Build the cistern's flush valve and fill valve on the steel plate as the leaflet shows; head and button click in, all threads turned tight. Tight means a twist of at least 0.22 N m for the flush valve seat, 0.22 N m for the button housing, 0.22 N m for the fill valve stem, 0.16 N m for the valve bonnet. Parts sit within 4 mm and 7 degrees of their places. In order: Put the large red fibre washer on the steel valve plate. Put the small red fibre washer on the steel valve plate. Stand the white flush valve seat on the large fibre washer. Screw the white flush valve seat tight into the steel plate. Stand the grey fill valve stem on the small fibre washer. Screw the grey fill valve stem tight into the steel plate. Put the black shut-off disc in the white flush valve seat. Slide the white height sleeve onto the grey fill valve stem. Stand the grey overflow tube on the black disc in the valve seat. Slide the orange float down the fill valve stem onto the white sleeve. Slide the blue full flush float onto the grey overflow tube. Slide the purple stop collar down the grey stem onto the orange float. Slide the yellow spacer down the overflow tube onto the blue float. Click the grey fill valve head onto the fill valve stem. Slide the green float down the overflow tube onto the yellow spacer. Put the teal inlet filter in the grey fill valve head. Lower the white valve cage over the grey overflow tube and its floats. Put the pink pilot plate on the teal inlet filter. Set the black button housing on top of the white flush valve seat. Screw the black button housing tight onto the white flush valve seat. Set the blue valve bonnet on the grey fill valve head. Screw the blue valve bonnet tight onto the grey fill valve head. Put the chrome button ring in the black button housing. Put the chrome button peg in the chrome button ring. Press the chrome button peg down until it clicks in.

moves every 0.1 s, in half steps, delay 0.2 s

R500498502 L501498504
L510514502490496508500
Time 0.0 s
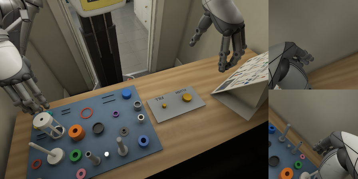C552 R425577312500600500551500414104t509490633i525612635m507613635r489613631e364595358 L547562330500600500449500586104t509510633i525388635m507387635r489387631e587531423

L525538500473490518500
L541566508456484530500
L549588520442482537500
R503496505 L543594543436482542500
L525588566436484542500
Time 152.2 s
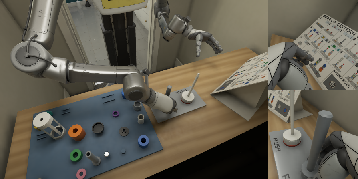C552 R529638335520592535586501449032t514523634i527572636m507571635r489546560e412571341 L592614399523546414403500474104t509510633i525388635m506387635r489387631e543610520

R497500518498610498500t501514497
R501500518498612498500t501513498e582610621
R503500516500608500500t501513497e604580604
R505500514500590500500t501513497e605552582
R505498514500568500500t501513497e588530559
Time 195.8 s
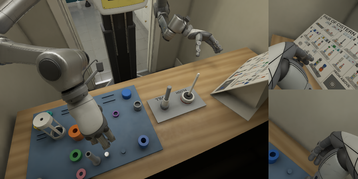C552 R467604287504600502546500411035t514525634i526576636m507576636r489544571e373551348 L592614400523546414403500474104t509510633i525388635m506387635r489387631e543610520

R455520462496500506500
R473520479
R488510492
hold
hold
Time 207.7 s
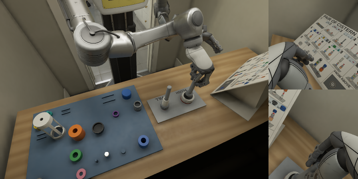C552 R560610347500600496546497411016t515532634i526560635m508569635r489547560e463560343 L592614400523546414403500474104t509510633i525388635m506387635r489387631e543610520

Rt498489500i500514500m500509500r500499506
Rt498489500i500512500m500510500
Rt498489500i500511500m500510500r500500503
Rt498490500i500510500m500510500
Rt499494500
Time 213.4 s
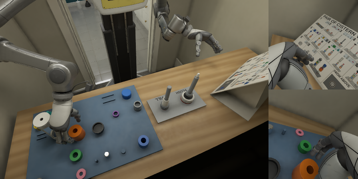C552 R433630304500600500478500403067t512509634i526593636m507593635r489544571e359555361 L592614400523546414403500474104t509510633i525388635m506387635r489387631e543610520

hold
hold
hold
R500498502t500501500i500498500m500497500
Rt500503500i500496500m500495500
Rm500495500
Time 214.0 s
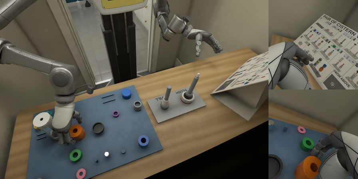C552 R433634304500600500477500403067t512509634i526593636m507593635r489544571e360556361 L592614400523546414403500474104t509510633i525388635m506387635r489387631e543610520

Rt500503500i500496500m500495500
Rt500502500i500495500m500495500
Rt501503500m500495500
Ri500495500m500495500
Rt501504500i500494500m500495500
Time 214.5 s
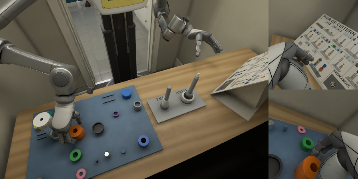C552 R433634304500600500477500403058t512512635i526587636m507586635r489544571e360556361 L592614400523546414403500474104t509510633i525388635m506387635r489387631e543610520

Rt501504500i500494500m500495500
Rt500500499i500494500m500499500
Rt500501500i500499500
Rt501507499i499497499m500497499r500500499
Rt501514499i499495499m500494499r500500497
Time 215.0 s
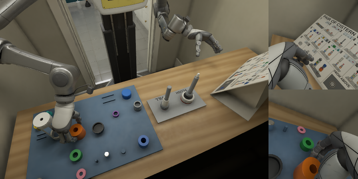C552 R433634304500600500477500403049t513514634i526579636m507580636r489544571e360556361 L592614400523546414403500474104t509510633i525388635m506387635r489387631e543610520

Rt501517498i499493499m499493498
R502490502t501516498r500500497
R502472502t501516498i499491499m500491498r500500497
R514450507500498500500t501516498i499491498r500500497
R536432513500494500500t501516498r500500497
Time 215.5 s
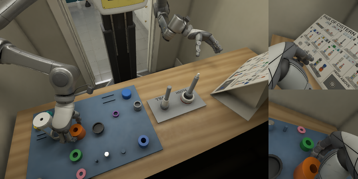C552 R433633304500600500477500403047t513516634i526579636m506580635r489544568e360555361 L592614400523546414403500474104t509510633i525388635m506387635r489387631e543610520

R563426522500490500500t501516498i499492498r500501497
R589432533500488502500t501516498r500501497e546496458
R607438538500488502500t501516498r500501497e564508448
R615444540500486500500t501516498e578516447
R617446540502486500500t501516498r500501498e586514445
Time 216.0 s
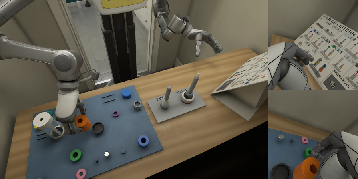C552 R447617309500600500484500401046t513516634i526578635m507579636r489545563e367553353 L592614400523546414403500474104t509510633i525388635m506387635r489387631e543610520

R616448542502486500500t501516498e596512446
R616450542500486500500t501516498r499502499e602512450
R616452542500486500500t501516498e608508454
R616454542500486500500t501516498e614502458
R616454542500484500500t501516498e615494462
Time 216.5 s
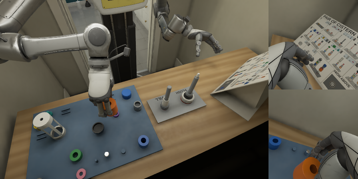C552 R477604319500600500496500400046t513516634i526578635m507579636r489547560e392556340 L592614400523546414403500474104t509510633i525388635m506387635r489387631e543610520

R616454542500484500500t501516498e616454458
R616454542500484500500t501516498e618420458
R613454540500486500500t501516498e613406466
R607456540502486498500t501516498e607426482
R595464536502488498500t501516498
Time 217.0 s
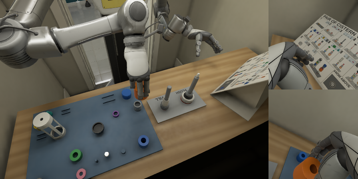C552 R507593329499600499510499400046t513516634i526578635m507579636r488547560e422543330 L592614400523546414403500474104t509510633i525388635m506387635r489387631e543610520

R581482531502488498500t501516498
R559502522500490498500t500516498
R534518513t500516498
R514522507t500516498
Rt500516498
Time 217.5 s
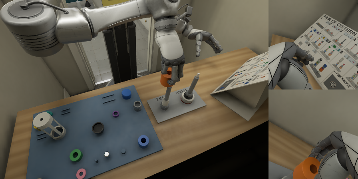C552 R527588336499600500519500402046t513516634i526578635m507579636r488547560e439539330 L592614400523546414403500474104t509510633i525388635m506387635r489387631e543610520

R498502502t500517498
Rt500517498
Rt500517498
Rt500517498
Rt500517498
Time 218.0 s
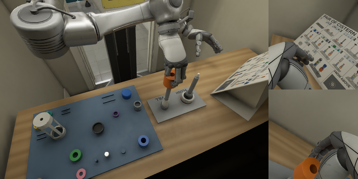C552 R529591337500600500520500402046t513516634i526578635m507579636r488547560e441541331 L592614400523546414403500474104t509510633i525388635m506387635r489387631e543610520

R494498500t500517498
Rt500517498
Rt500517498
Rt500517498
Rt500517498
Rt500517498
R500504498500500502500t500517498
R504510494500500504500t500517498
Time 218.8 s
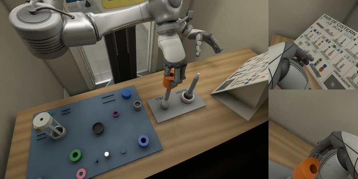C552 R529591337500600500520500402046t513516634i526578635m507579636r488547560e440541331 L592614400523546414403500474104t509510633i525388635m506387635r489387631e543610520

R504512496t500517498
R500512498t500517498
R496512500t500517498
R496512502t500517498e500500500
Rt500517498i500493499e502498500
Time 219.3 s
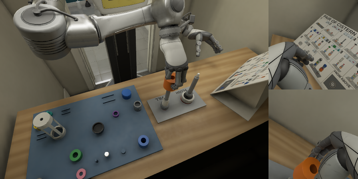C552 R530594335498600500519501402046t513516634i526578635m507579636r488547560e441542331 L592614400523546414403500474104t509510633i525388635m506387635r489387631e543610520

Rt500517498
Rt500516498
Rt500516497
R498502502t500517497
R498520502t500516497
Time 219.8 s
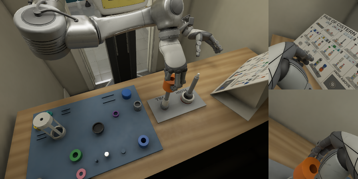C552 R530595335498600500519500402046t513516634i527578636m507579636r488547560e441542331 L592614400523546414403500474104t509510633i525388635m506387635r489387631e543610520

R498540502t500516497
R498558502t500516498
R498566502t500516498
R498562502t500516498e500532508
R498552502t500516498
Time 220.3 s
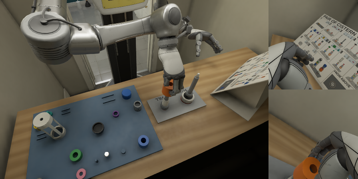C552 R530606335498600500519501402046t513516634i527578636m507579636r488547560e441549333 L592614400523546414403500474104t509510633i525388635m506387635r489387631e543610520

R498538502t500516498
R498526502t500516498
R498512502t500516498
Rt500516498
Rt500516498
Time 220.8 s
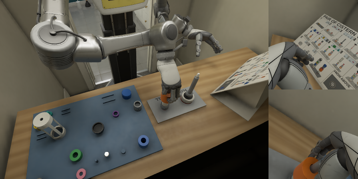C552 R530616335498600500520500402046t513516634i527578636m507579636r488547560e441554334 L592614400523546414403500474104t509510633i525388635m506387635r489387631e543610520

Rt500516498m499491497
Rt500512499i499495499m499494498
Rt500504500i500498500m500498500
Rt500499500i500501500m501500500
Rm501501500
Ri500501500m500501500
Rt500499500i500501500m500501500
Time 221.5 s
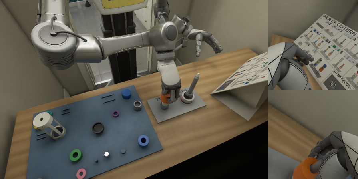C552 R530616335498600500520500402049t513514634i527579636m507580636r488547560e441554334 L592614400523546414403500474104t509510633i525388635m506387635r489387631e543610520

Rt500497500i500503500m500503500
Rt499494500i500508500m500508500r500498503
Rt499496500i499509500r500499505
Rt500499500r500499506
R498496502t500502500r501499506
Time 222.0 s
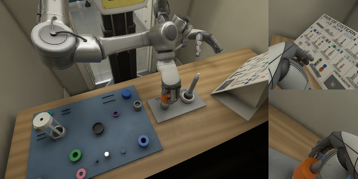C552 R530616335498600500520500402059t512510634i527585636m508587636r488546562e441554334 L592614400523546414403500474104t509510633i525388635m506387635r489387631e543610520

R498474502t501503500r501499505
R498448502r500498504
R498426502r500499503e502454488
R496420496
R481444477502500494500
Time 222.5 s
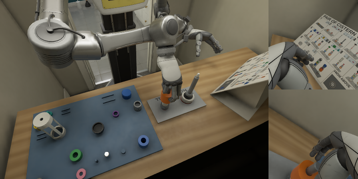C552 R530607336498600500520500402061t512512634i526590636m507589636r489544571e441549333 L592614400523546414403500474104t509510633i525388635m506387635r489387631e543610520

R464478455503500486500
R445518430505500480500
R435548416505500476500e382528506
R433562411505500474500
R433564411503500474500
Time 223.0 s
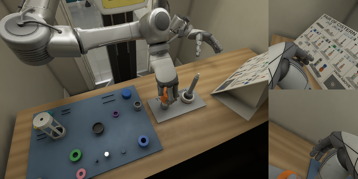C552 R521604323510599503520501402061t512512634i526590636m507589636r489544571e422548331 L592614400523546414403500474104t509510633i525388635m506387635r489387631e543610520

R435562416503500474500
R435562417503500474500e411534531
R443556426503502476500
R450550436503502480500
R466546455501500484500
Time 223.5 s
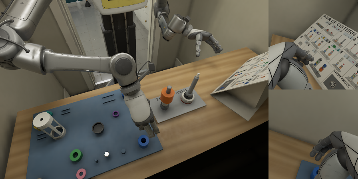C552 R506620301531595507520500402061t512512634i526590636m507589636r489544571e399557338 L592614400523546414403500474104t509510633i525388635m506387635r489387631e543610520

R477542471500500490500
R488526488
R496510498
hold
hold
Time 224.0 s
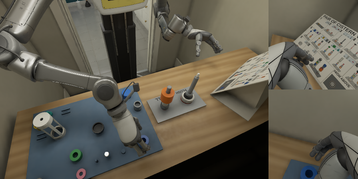C552 R501628294538592508520500402061t512512634i526590636m507589636r489544571e394562341 L592614400523546414403500474104t509510633i525388635m506387635r489387631e543610520

hold
hold
hold
R502498502
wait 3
R502510500500500498500m499499500
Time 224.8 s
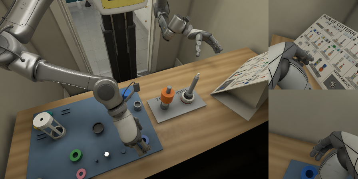C552 R502628294538592508520500402061t512512634i526590636m507589636r489544571e394562341 L592614400523546414403500474104t509510633i525388635m506387635r489387631e543610520

R502522500t500505500i500498500m499497499r500500499
R500530502t500501500i500499500m500498500r500499500e508518506
R500528502t500502500m500498500e506516506
R500526500498502500500i500499500m500501500r500500501e508518506
R500524502m500501500e506518506
R500514502
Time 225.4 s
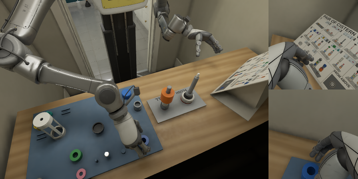C552 R502634294538592508520500402057t513515634i526589636m507587636r489543571e396566343 L592614400523546414403500474104t509510633i525388635m506387635r489387631e543610520

hold
R500498502
Rm500499500
Rt500501500i500498500m500498500
Rt501505500i500495500m500495500
Rm500495500
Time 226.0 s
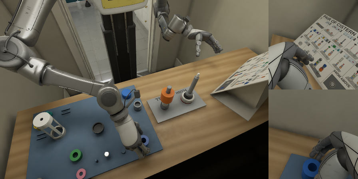C552 R502637294538592507519500402056t513515634i526587636m507587636r489543572e396568343 L592614400523546414403500474104t509510633i525388635m506387635r489387631e543610520

Rt501504500i500494500m500495500
Rt501504500i500494500m500495500
Rt501504500i500494500m500495500
Rt501504500i500493500m500495500
Rt501504500i500493500m500494500
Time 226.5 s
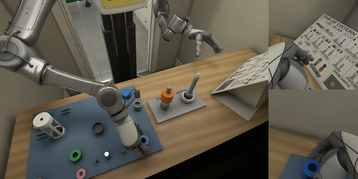C552 R502637294538592507519500402040t514522634i526578636m507579636r489543572e396568343 L592614400523546414403500474104t509510633i525388635m506387635r489387631e543610520

Rt500499500i500493500m500499500
Rt500504499i500498499m500498499r500500499
Rt501510498i499497498m500497498r500500497
Rt501515497i499496498m500495498
R500496502t501513498r500500497
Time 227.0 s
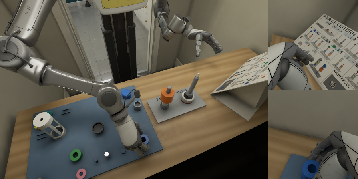C552 R502637294538592507519500402037t514522634i526574636m507576635r489543571e396568343 L592614400523546414403500474104t509510633i525388635m506387635r489387631e543610520

R500482502t501512498i499494499r500500497
R502464504t501512498m500494498r500500497
R512440512t501512498r500500497
R525424525t501512498r500501497e505460480
R544416544t501512498r500501497e521462477
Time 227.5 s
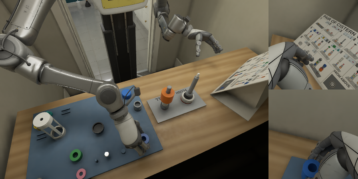C552 R503630295539592507519499402036t514523634i526574635m507576635r489544566e395565342 L592614400523546414403500474104t509510633i525388635m506387635r489387631e543610520

R562420560t501512498r500501497e537468475
R575424573t501512498r500501497
R579428575t501512498
R579432577t501512498r500501499
R579434577t501512498r500501499e579484481
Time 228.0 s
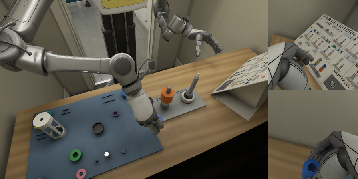C552 R518611309539592506519499402036t514523634i526574635m507576635r489545561e405558337 L592614400523546414403500474104t509510633i525388635m506387635r489387631e543610520

R581436579t501512498e587480481
R581436579t501512498e593478485
R581440579t501512498e600482492
R579438577500498500500t501512498m499495499e600478496
R575442575t501512498e598476500
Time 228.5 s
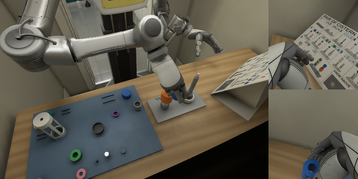C552 R539595328539592507519499402036t514523634i526574635m507576635r489546560e427554333 L592614400523546414403500474104t509510633i525388635m506387635r489387631e543610520

R569446569t501512498e592476505
R560462560t501512498e582486511
R548482550t500512498e566492512
R531506533t500512498
R515520517t500512498
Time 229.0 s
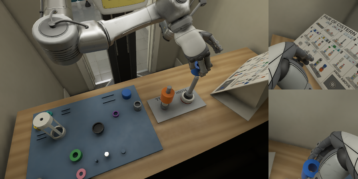C552 R555585344538592507519500402036t514523634i525574635m506576635r489546560e446550334 L592614400523546414403500474104t509510633i525388635m506387635r489387631e543610520

R502518506t500512498
Rt500512498
Rt500512498
R498498502t500512498
Rt500512498
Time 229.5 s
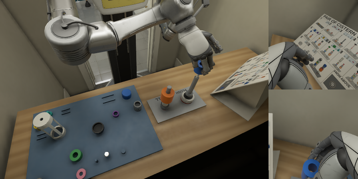C552 R558588347538592507519499402036t514523634i525574635m506576635r489546560e452551336 L592614400523546414403500474104t509510633i525388635m506387635r489387631e543610520

Rt500512498
R496498502t500512498
R494498502t500512498
Rt500512498
Rt500512498
Rt500512498
Rt499512498
R500502500500500502500t499512498
R502510496502500504500t499512498
R502522496502500504500t499512498
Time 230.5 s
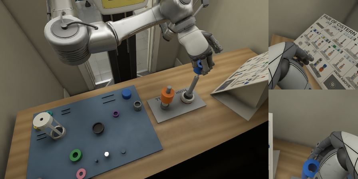C552 R558588347538592507519500402036t514523634i525574635m506576635r489546560e452552336 L592614400523546414403500474104t509510633i525388635m506387635r489387631e543610520

R500532498t499512498
R498532502t499512498
R498526502t499512498
R498518502t499512498
R496514502t499512498
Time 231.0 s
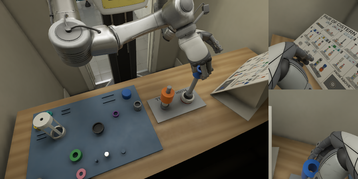C552 R559594346536593508520501402036t514523634i525574635m506576635r489546560e452554337 L592614400523546414403500474104t509510633i525388635m506387635r489387631e543610520

R496510502t499512498
Rt499512498
Rt499512498
Rt499512498
Rt499512498m501494499
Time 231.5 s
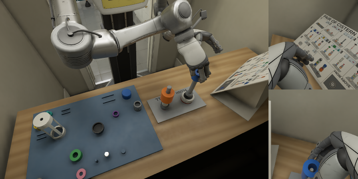C552 R559598346536593508519501402036t514523634i525574635m506576635r489546560e452557338 L592614400523546414403500474104t509510633i525388635m506387635r489387631e543610520

R498512500t499512498e500500500
R498536500t498512497e498514504
R498562500t498512497e496534512
R496578502t498512497e493544516
R496580502t498512498e493542518
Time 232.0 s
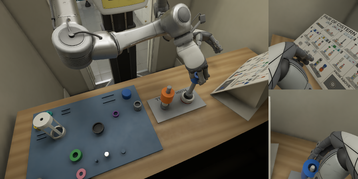C552 R559604346536593508519501402036t514523634i526574635m507576636r489546560e451560338 L592614400523546414403500474104t509510633i525388635m506387635r489387631e543610520

R498570502t498512498e495538516
R498556502t498512498e497532514
R496542502t498512498m499495498e498524510
R496524502t498512498
Rt499512498i500495499
